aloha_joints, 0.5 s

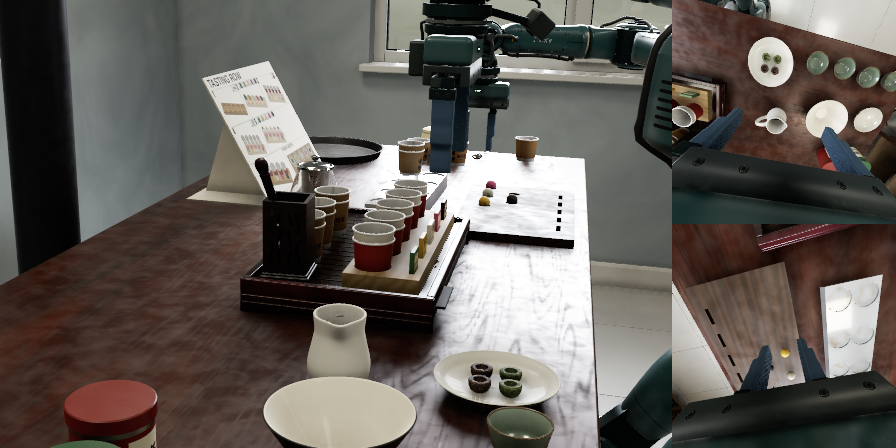R joints 94 75 -91 100 -89 93 -66, 429 -419 163, 0 0 -100, 100 1 0, 36. L joints -18 114 32 106 115 -95 27, 381 387 301, 0 0 -100, 0 100 0, 110. Torso joints 336. Base. Camera 264 1299 476, 24 -93 -27, -97 -26 2
[-0.310, 1.989, 0.555, 1.850, 2.013, -1.655, 0.478, 1.00, 1.633, 1.314, -1.583, 1.737, -1.548, 1.617, -1.153, 0.33, 0.336, 0.000, 0.000, 0.000]

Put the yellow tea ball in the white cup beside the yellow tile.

[-0.311, 1.989, 0.555, 1.850, 2.013, -1.655, 0.477, 1.00, 1.465, 1.403, -1.639, 1.571, -1.590, 1.401, -1.406, 0.33, 0.336, 0.000, 0.000, 0.000]
